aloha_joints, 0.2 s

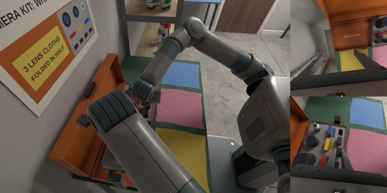R joints 120 3 -117 82 -67 100 -23, 611 -74 872, 0 -50 -87, -100 0 0, 19. L joints 130 37 -110 81 -60 101 -139, 622 284 1019, 0 0 -100, 0 -100 0, 128. Torso joints 462. Base. Camera 535 423 1503, 12 -64 -76, -99 -16 -2
[2.275, 0.653, -1.917, 1.415, -1.050, 1.759, -2.427, 1.00, 2.102, 0.055, -2.050, 1.431, -1.163, 1.742, -0.410, 0.15, 0.462, 0.000, 0.000, 0.000]

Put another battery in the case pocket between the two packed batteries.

[2.275, 0.654, -1.918, 1.415, -1.050, 1.759, -2.427, 1.00, 2.093, 0.058, -2.054, 1.440, -1.170, 1.732, -0.402, 0.13, 0.462, 0.000, 0.000, 0.000]
